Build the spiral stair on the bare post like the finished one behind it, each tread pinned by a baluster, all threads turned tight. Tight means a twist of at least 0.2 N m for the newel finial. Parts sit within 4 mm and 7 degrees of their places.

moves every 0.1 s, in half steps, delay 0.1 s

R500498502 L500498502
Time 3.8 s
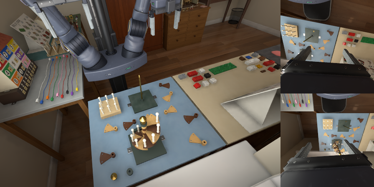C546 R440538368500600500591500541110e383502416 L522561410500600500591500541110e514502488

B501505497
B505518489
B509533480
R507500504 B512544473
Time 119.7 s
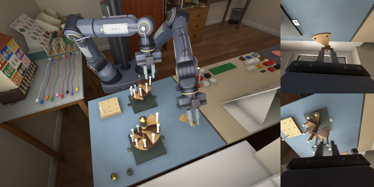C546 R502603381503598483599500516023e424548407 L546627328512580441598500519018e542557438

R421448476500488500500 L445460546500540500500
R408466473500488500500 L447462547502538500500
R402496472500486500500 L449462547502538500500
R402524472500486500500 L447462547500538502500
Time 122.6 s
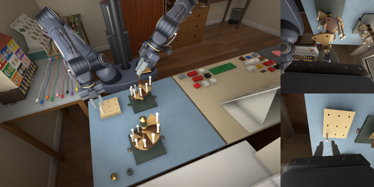C546 R434630360509599485587500549026e385543427 L487597385442580485525500403018e554551465

R500524502 L501522502
R500530502 L500526500
R500526502 L500536500
R500518502500500502474 L500542502
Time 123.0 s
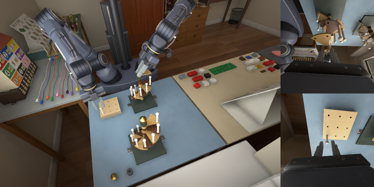C546 R434635360509599485587500549026e385544425 L487602385442580485525500403018e554551464

R500508502 L501536502
L500524502
L500514502
hold
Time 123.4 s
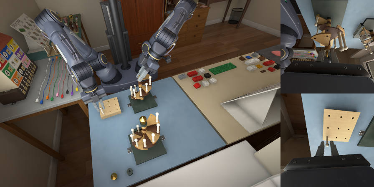C546 R434637360508599485587500549012e386544423 L487609384442580485525500403018e556553463

L501502502
hold
hold
hold
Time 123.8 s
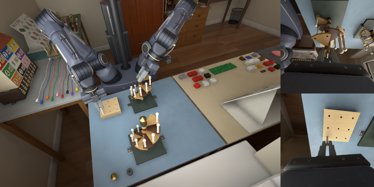C546 R434637360508599485587500549009e386544423 L487609385442580485525500403018e556553463

R500490502
R500480502
R500466502
R502460500
R502466500
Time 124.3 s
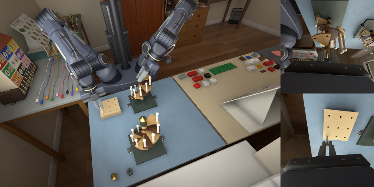C546 R434634360508599485587500549009e386543425 L487609385442580485525500403018e556553463

R500476502
hold
hold
hold
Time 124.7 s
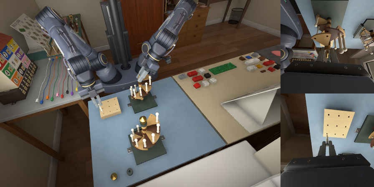C546 R434629360508599485587500549009e386543427 L487609385442580485525500403018e556553463

L500502502500500500514
hold
hold
L500498502
L501494502
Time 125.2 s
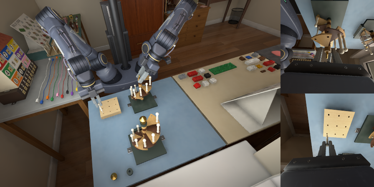C546 R434629360508599485587500549009e386543427 L487610385442580485525500403032e556553463

L509486504
R502496500 L517472506500498500500
R510486500 L529454509500492498500
R522474501 L535440509501484494500
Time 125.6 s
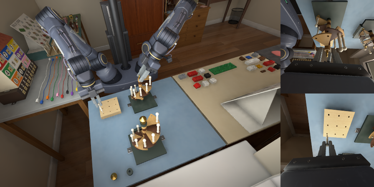C546 R434629360508599485587500549009e386543427 L489607385442580485525500403032e556552465

R542452504 L532432506502474492500
R561432505 L528432505504466491500
R575418504e511506472 L541446510505460489500
R580414503e518508461 L560466517507460489500
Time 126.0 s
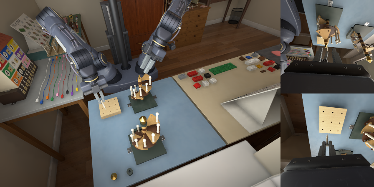C546 R442620360508599485587501549009e387543426 L496594386449583477541500409032e550547474

R578414503 L573484520506462491500
R580414503 L577492523506462491500
R582416508 L581498524509460490500
R583422514 L576500525509462490500
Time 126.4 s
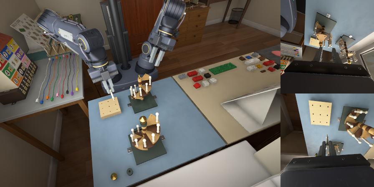C546 R458602361508599485587500549009e392544418 L509590389463587468565500424032e543542485

R588434528 L576502525510462492500
R592450543 L576502525510460492500
R592474562 L578506526510460494500
R587492573 L576510525510462494500
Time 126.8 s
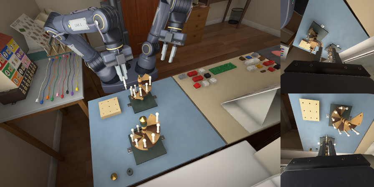C546 R476589366508599485587501549009e404546411 L525590394477591466583500444032e537540492

R585504581 L574518527512462495500
R581510582e553504493 L570526526512460495500
R572516576 L566536525512460495500
R557518561 L563544522511460497500
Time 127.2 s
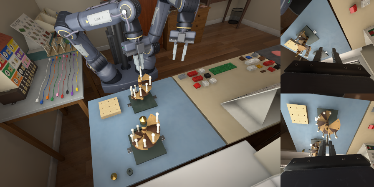C546 R494589381507599485587501549009e415546409 L541594399489594468595500469032e534539495

R534522539 L555552520513462497500
R513522515 L549554520513462499500
R499516504 L541550518511466499500
L535542515508470500500
